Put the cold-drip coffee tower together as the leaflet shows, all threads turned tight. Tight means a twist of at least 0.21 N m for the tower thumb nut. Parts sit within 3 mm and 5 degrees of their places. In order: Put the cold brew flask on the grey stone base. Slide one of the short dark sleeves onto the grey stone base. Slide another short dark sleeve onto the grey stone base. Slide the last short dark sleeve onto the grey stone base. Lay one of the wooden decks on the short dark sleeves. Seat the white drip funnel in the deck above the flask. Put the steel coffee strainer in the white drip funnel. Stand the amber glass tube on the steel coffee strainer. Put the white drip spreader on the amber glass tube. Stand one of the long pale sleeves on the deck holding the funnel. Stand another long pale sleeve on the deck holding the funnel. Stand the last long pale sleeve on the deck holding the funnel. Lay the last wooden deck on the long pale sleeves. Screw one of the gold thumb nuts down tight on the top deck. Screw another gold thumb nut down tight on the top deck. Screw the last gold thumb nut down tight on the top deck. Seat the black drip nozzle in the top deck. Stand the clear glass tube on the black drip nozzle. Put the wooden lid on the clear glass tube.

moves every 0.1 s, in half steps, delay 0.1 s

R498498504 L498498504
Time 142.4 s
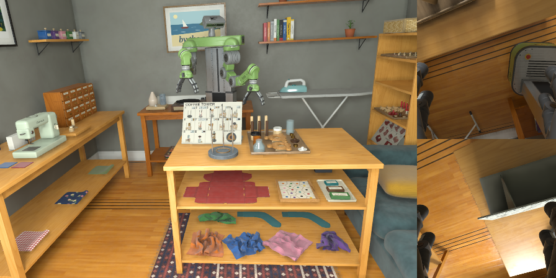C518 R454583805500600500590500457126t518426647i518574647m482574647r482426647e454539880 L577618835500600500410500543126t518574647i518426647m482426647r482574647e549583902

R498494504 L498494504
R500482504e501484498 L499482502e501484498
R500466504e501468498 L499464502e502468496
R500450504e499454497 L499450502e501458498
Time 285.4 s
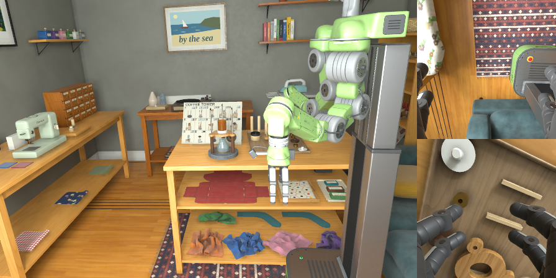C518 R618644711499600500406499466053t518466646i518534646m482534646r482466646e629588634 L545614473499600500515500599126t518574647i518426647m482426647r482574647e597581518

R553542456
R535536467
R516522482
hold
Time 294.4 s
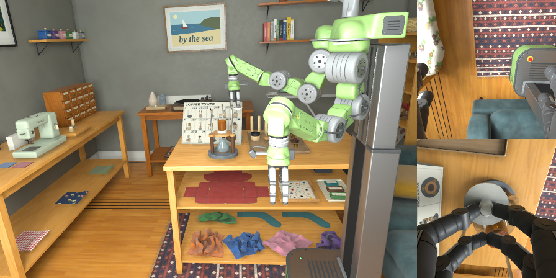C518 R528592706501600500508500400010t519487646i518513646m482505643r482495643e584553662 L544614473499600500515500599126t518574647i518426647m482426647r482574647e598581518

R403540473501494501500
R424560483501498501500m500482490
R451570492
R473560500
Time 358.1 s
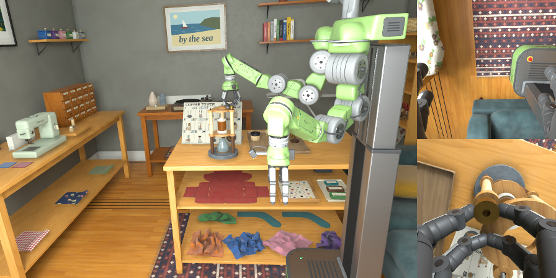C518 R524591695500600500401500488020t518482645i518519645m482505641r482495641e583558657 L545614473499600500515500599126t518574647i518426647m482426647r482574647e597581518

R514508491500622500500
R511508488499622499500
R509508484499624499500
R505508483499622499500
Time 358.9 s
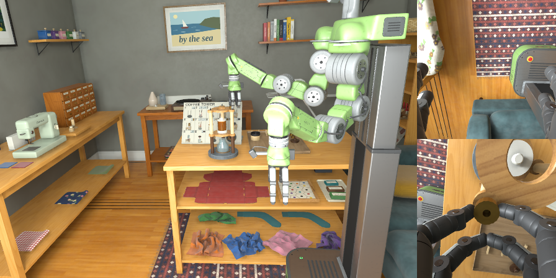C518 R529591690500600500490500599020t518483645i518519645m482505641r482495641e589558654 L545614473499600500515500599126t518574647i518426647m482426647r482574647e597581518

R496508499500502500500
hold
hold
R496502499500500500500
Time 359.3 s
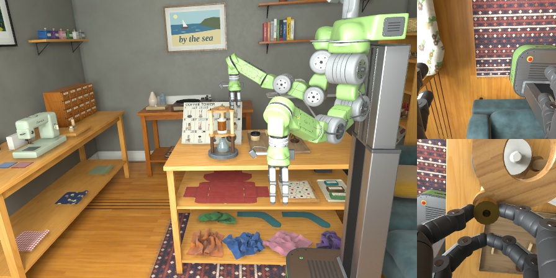C518 R529591690500600500493500600020t518482645i518519645m482505641r482495641e589558654 L545614473499600500515500599126t518574647i518426647m482426647r482574647e597581518

hold
hold
hold
R496506499t501525488i499463479m500478486r500522486
R496508499500500497500t500511496i500483494m500490495r500510495
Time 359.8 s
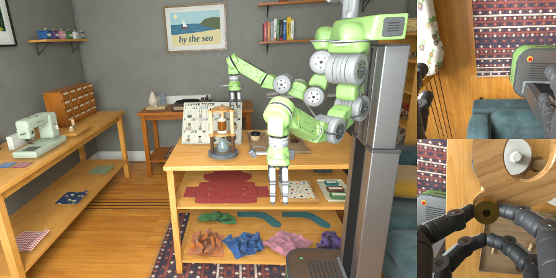C518 R529591690499600500492500600020t518482645i518519645m482505641r482495641e589558654 L544614473499600500515500599126t518574647i518426647m482426647r482574647e597581518

Rt500499500i500500501m500501500r500499500
R494508500501494499500i500501500m500502500r500498500
R495508506500454500500t500498500i500501500m500503500r500497500
R492508512500410500500t500498500i500501500
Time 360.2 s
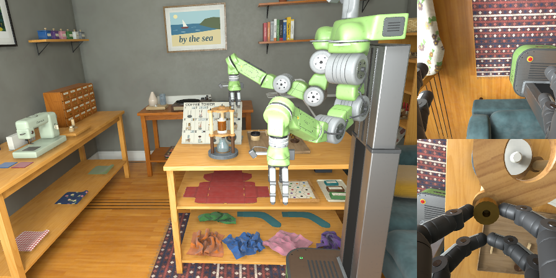C518 R529591690500600500488500599025t518480646i518521646m482507642r482493642e589557654 L545614473499600500515500599126t518574647i518426647m482426647r482574647e597581518

R488506516500386500500t500496500i500503500m500505501r500495501
R484504515500382500500t500495500i500505500m500512503r500488503e503484508
R482502511500380500500t500497501i500504500m500514504r500486504e501490508
R479502508500380500500i500501500m500512503r500488503e499492507
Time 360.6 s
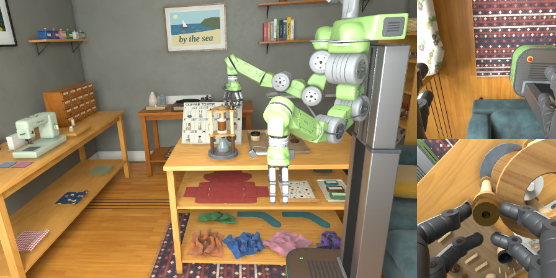C518 R528592694500600500421500561033t518476646i518525646m482515643r482485643e588555655 L545614473499600500515500599126t518574647i518426647m482426647r482574647e597581518

R478502504501380501500m500507502r500493502e498494506
R477502501501380501500e500494503
R479502497500380500500m500502501r500498501e501494501
R478502491500380500500e500494500
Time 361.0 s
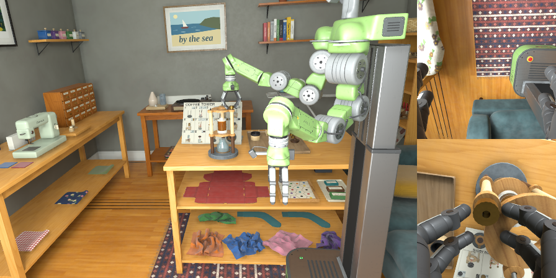C518 R524592695500600500402500481034t518475647i518525646m482524646r482476646e585554657 L544614473499600500515500599126t518574647i518426647m482426647r482574647e597581518

R480504490500380500500e503496497
R482504487501380501500e507496495
R485502484501380501500e508496494
R488502481500380500500e509498492
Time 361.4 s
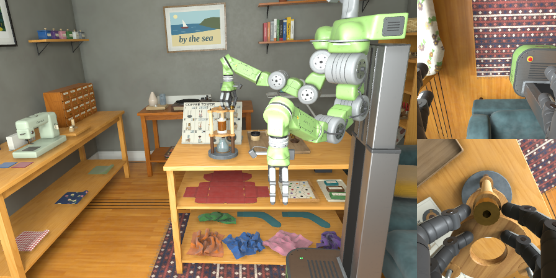C518 R521592692499600500450500414034t518475647i518525646m482525646r482476646e583553656 L544614473499600500515500599126t518574647i518426647m482426647r482574647e597581518

R493502481501380499500e512500492
R496504480500382500500e516502491
R500504482500380500500e519504490
R503502481500380500500e522502490
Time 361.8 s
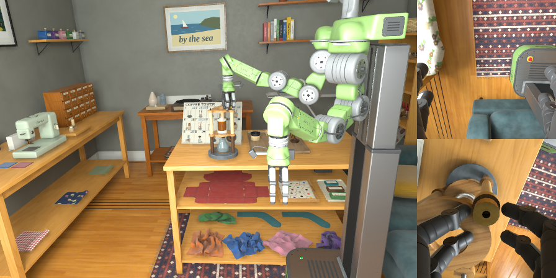C518 R520592689500600500532500405034t518475647i518525646m482525646r482476646e583553655 L544614473499600500515500599126t518574647i518426647m482426647r482574647e597581518

R506504484500380500500e525504490
R509502487500380500500e526504491
R512504492501380499500e525504493
R514502494501380499500e528502493
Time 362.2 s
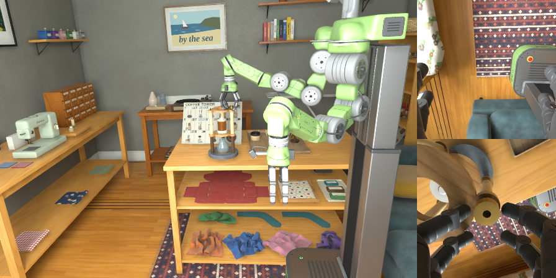C518 R523592686500600500592500461034t518475647i518525646m482525646r482476646e585555653 L544614473499600500515500599126t518574647i518426647m482426647r482574647e597581518

R515504498500380500500e528502495
R514504502500380500500e527502497
R513504506500380500500e524498500
R509502508500388500500e523494501
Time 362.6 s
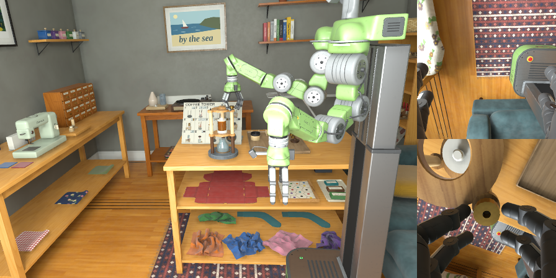C518 R527592686500600500590500544034t518475647i518525646m482525646r482476646e588556652 L545614473499600500515500599126t518574647i518426647m482426647r482574647e597581518

R505502507500428500500e518494500
R500502503501470499500e513496501
hold
R494504498
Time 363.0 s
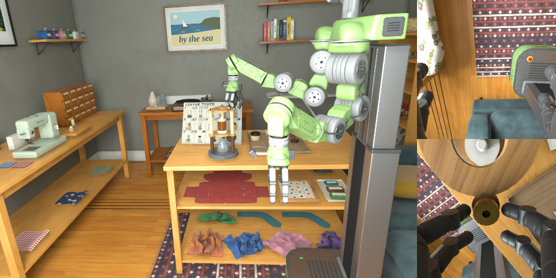C518 R528592687500600500563500578034t518475647i518525646m482525646r482476646e590556652 L545614473499600500515500599126t518574647i518426647m482426647r482574647e597581518

hold
Rt500503500i500498500m500498500r500502500
R497500500t500509500i500492500m500492500r500508500
R497496500t500512500i500489500m500489500r500512500
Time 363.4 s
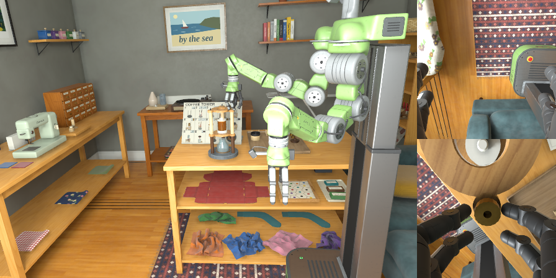C518 R528592687500600500563500578032t518477647i518524646m482524646r482476646e589556652 L544614473499600500515500599126t518574647i518426647m482426647r482574647e597581518

R497496500500498500500t500506500i500489500m500489500
Rt501500499i500501500m500495500r500505500
R496502499500500500500t501505498i500496498m500499499
R494502498500510500500t500519493i500478491m500484492r500517492
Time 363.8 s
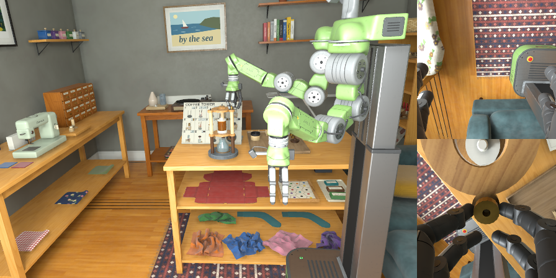C518 R528591687500600500562500578025t518480648i518521648m482514646r482487647e589555652 L544614473499600500515500599126t518574647i518426647m482426647r482574647e597581518

R490502494500550500500t500530486i500462480m500469481r500532481
R485502492500594500500t500536479i500452468m500461472r500539471
R481502491500616500500t500534481i500454471m500469479r500531478
R478502494500622500500t500532482i500457474m500472482r500528481
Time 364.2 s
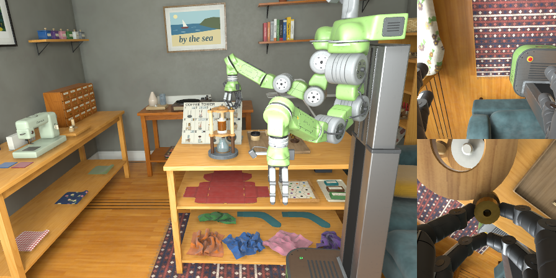C518 R527591686500600500590500544021t518483647i518519647m482505642r482495642e588557652 L544614473499600500515500599126t518574647i518426647m482426647r482574647e597581518

R480502498500622500500t500531483i500458475m500474483r500527482
R480502501500622500500t500530484i500459476m500474484r500526483
R480502504500622500500i500460477m500475484
R482502508500622500500
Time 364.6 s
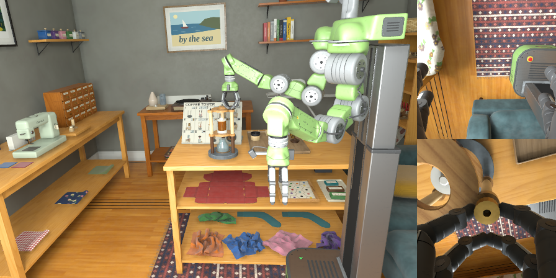C518 R523591686500600500592500461021t518483647i518519647m482505642r482495642e585557653 L544614473499600500515500599126t518574647i518426647m482426647r482574647e597581518

R485502511500622500500m500475485r500525484
R488502513501622499500t500530485
R491502513501622499500i500461478m500476485
R494502516500622500500t500529485
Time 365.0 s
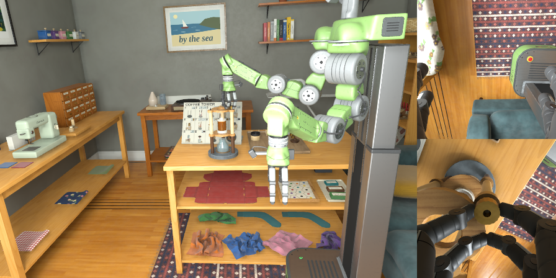C518 R520591689500600500530500405021t518483647i518519647m482505642r482495642e582557655 L544614473499600500515500599126t518574647i518426647m482426647r482574647e597581518

R498502514500622500500
R502502515500622500500
R505502512500622500500t501529485m500476486r500524485
R508502509500622500500
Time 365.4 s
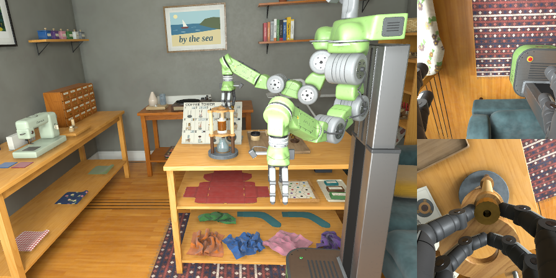C518 R521591693500600500447500415021t518483647i518519647m482505642r482495642e581558657 L544614473499600500515500599126t518574647i518426647m482426647r482574647e597581518

R509502508500622500500
R512502505499620499500
R513502501499622499500
R514502496500622500500
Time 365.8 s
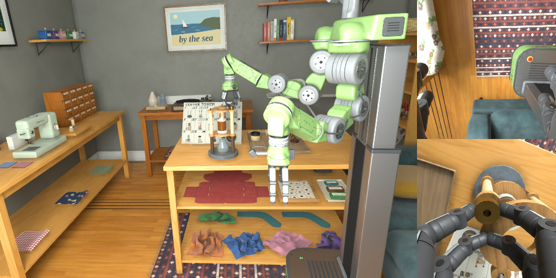C518 R524591695500600500401500484021t518483647i518519647m482505642r482495642e583557657 L545614473499600500515500599126t518574647i518426647m482426647r482574647e597581518

R512502492500622500500t500528486i500462479m500477486
R512502489500622500500
R509502487500622500500
R506502484500622500500
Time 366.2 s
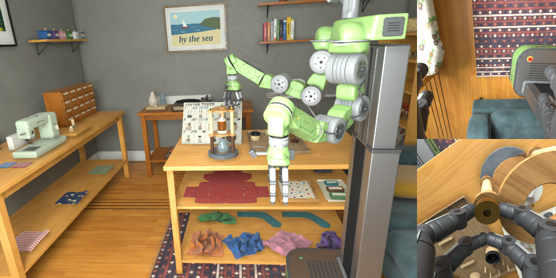C518 R528591693500600500424500565021t518483647i518519647m482505642r482495642e586557656 L545614473499600500515500599126t518574647i518426647m482426647r482574647e597581518

R503502481500622500500
R499502483500614500500
R496502489500574500500
R497502495500530500500
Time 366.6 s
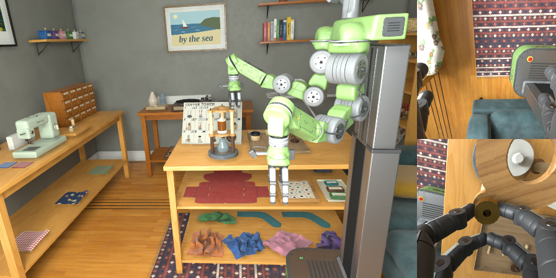C518 R529591690500600500495500600021t518483647i518519647m482505642r482495642e589557654 L545614473499600500515500599126t518574647i518426647m482426647r482574647e597581518

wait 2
Rt500521490i501470486m500482490r500518490
Rt500508497i500489496m500494497r500506497
Rt500499500i500501500m500501500r500499500
R496502502500492500500t500499500i500501500m500501500
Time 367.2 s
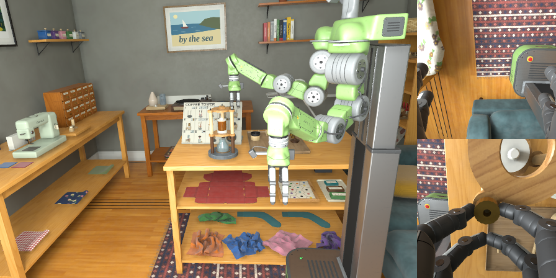C518 R529591690500600500500500600022t518482647i518520647m482506642r482494643e589557653 L544614473499600500515500599126t518574647i518426647m482426647r482574647e597581518

R493502507500454500500t500499500i500501500m500501500r500499500
R492502515500410500500t500498500i500502500m500502500r500499500
R490504515500386500500t500495500i500505500m500508501r500493501
R487504515500380500500t500493499i500507499m500513502r500486502e505486510
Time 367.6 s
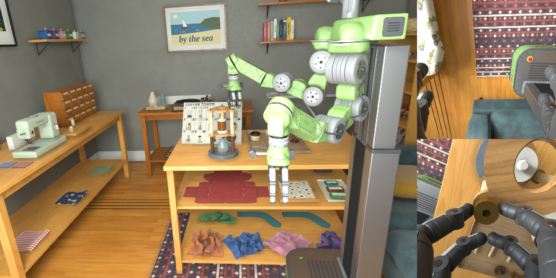C518 R529591692500600500459500591028t518479648i518522647m482508643r482492643e589556654 L544614473499600500515500599126t518574647i518426647m482426647r482574647e597581518

R482504511500382500500t500495499i500504500m500514503r500486503e501494508
R479502508500380500500t500499499i500500499r500489502e498496509
R478502504500380500500i500498500m500506502r500494501e499494507
R477502501500380500500m500503501r500496501e499492504
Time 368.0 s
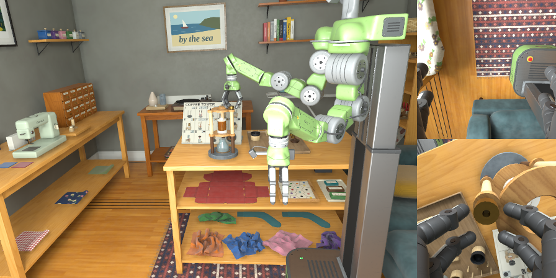C518 R526591694500600500405500530037t518474647i518527647m482522646r482478646e586554656 L544614473499600500515500599126t518574647i518426647m482426647r482574647e597581518

R477502499501380501500m500502501e501494501
R478504494500380500500e503492500
R481504491500382500500m500501500e504494498
R482502487500382500500e505496497
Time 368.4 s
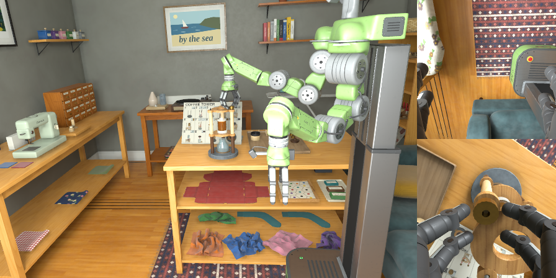C518 R523591694500600500415500448035t518475646i518525647m482524647r482475647e584553657 L545614473499600500515500599126t518574647i518426647m482426647r482574647e597581518

R485502484501380501500e508500494
R488502481500380500500e511498494
R493504481500380500500e512502492
R495502482500380500500e516502491
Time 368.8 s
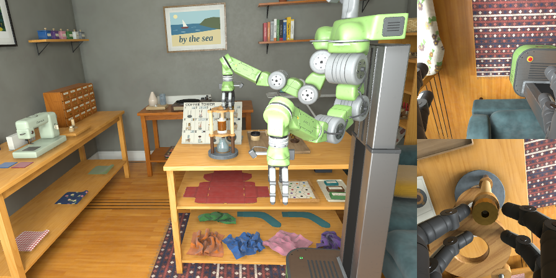C518 R520591690500600500482500402035t518475646i518525647m482525647r482475647e583553656 L544614473499600500515500599126t518574647i518426647m482426647r482574647e597581518

R499504483500380500500e519502490
R503502481500380500500e522502490
R507504483500380500500e525502490
R509502487500382500500e526502491
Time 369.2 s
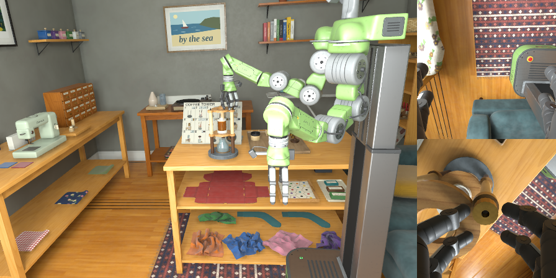C518 R521591687499600500562500422035t518475646i518525647m482525647r482475647e584554654 L544614473499600500515500599126t518574647i518426647m482426647r482574647e597581518

R511504491500382500500e525502493
R514504494500380500500e527502494
R513502498500380500500e527500494
R513502501501380499500e524500497
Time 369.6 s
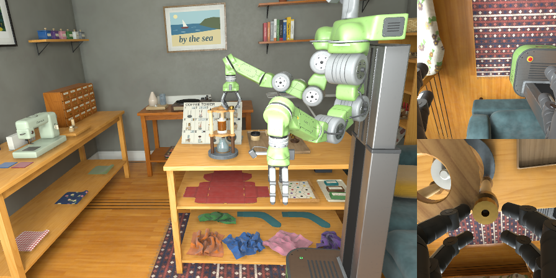C518 R525591685499600499600500495035t518475646i518525647m482525647r482475647e587555652 L544614473499600500515500599126t518574647i518426647m482426647r482574647e597581518

R513504506501380499500e524500500
R512504508500388500500e523500501
R506502505500428500500e518498500
R499504501500470500500e514498499
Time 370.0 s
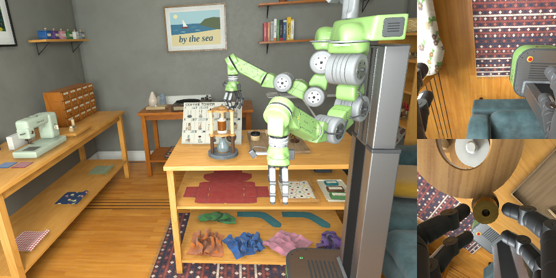C518 R528591687500600500573500568035t518475646i518525647m482525647r482475647e589555652 L544614473499600500515500599126t518574647i518426647m482426647r482574647e597581518

R496502499
hold
hold
R496502499501500499500t500502500i500497500m500497500r500503500
Rt500508500i500491500m500492500r500509500
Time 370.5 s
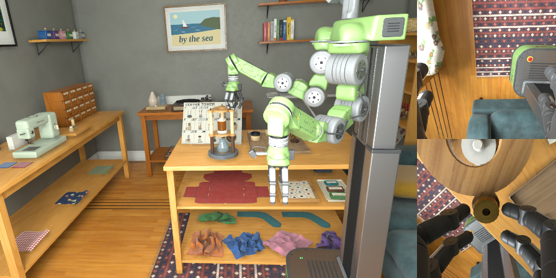C518 R528591687500600500569500572035t518475646i518525647m482525647r482475647e589555652 L544614473499600500515500599126t518574647i518426647m482426647r482574647e597581518

R496502499501498499500t500512500i500488500m500488500r500512500
Rt500509500i500492500m500492500r500504500
Rt500509496i500485494m500487495r500513494
R494504500500510500500t500521488i500466481m500473484r500529483
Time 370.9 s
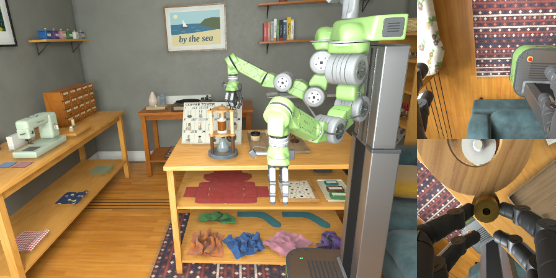C518 R528591687500600501568499573024t518481648i518520648m482515647r482484647e589555652 L544614473499600500515500599126t518574647i518426647m482426647r482574647e597581518

R490504496500550500500t500532481i500454468m500462472r500540471
R483502493500592500500t500533481i500455468m500469477r500532477
R480502493500614500500t500535480i500453468m500468477r500533477
R477502496500618500500
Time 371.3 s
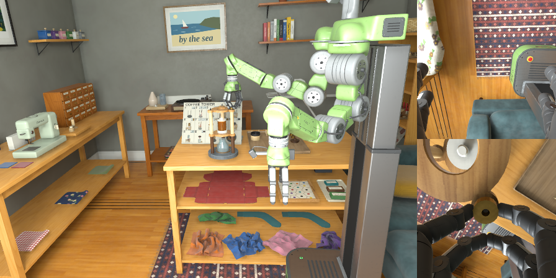C518 R527591686501600500593499538020t518482646i518518646m482505641r482496640e588557652 L545614473499600500515500599126t518574647i518426647m482426647r482574647e597581518

R477502499500620500500i500453468
R479502503500620500500
R481502507500620500500
R482502511500620500500
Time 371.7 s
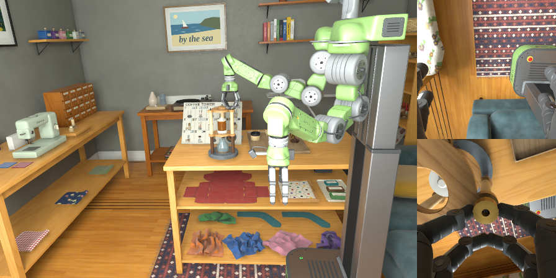C518 R523591686500600499590499456020t518482646i518518646m482505641r482496641e585557653 L544614473499600500515500599126t518574647i518426647m482426647r482574647e597581518

R485502514501620499500
R488502516501618499500
R491502516500618500500
R495502517500620500500
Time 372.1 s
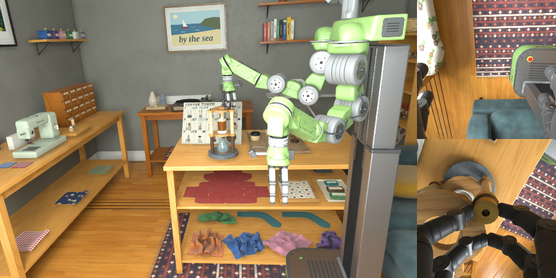C518 R520591689500600499527499404020t518482646i518518646m482505641r482496641e582557655 L544614473499600500515500599126t518574647i518426647m482426647r482574647e597581518

R500502518500620500500
R504502517501620499500
R506502514501620499500
R511502512500620500500
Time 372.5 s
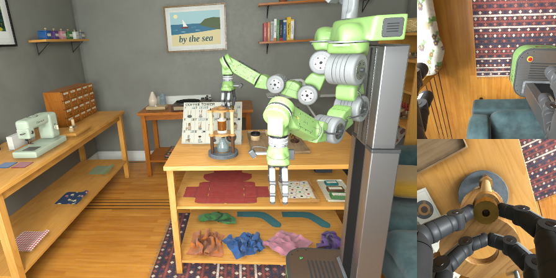C518 R521591692500600500445499416020t518482646i518518646m482505641r482496641e581558657 L544614473499600500515500599126t518574647i518426647m482426647r482574647e597581518

R513502509500618500500
R514502505500618500500
R516502500500620500500
R515502498499620499500
